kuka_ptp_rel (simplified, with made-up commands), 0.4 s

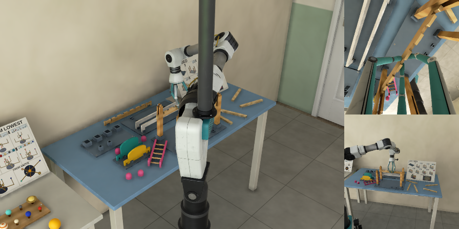R joints 32 110 -65 79 -65 71 -4, 236 -706 151, -14 7 -99, -87 47 16, 17, tips 0 -5 197, 15 12 200, -16 11 200. Torso joints 378. Base. Camera -216 1224 1296, 21 -83 -52, -97 -25 0

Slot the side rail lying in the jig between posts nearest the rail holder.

GRIP(21.9)
SET_thumb({thumb_x 0.0, thumb_y -6.7, thumb_z 1.4})
SET_index({index_x 3.6, index_y 2.5, index_z 0.4})
SET_middle({middle_x -4.4, middle_y 1.6, middle_z 0.2})
